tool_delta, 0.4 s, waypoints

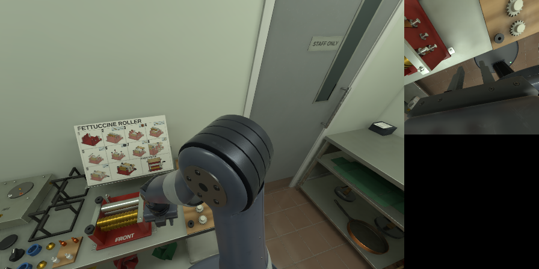R -144 622 257, -1 100 0, 99 1 14, 38. Base. Camera 749, 0 59 81, 100 0 0

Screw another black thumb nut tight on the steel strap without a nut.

R526597572499499445500 B500500500
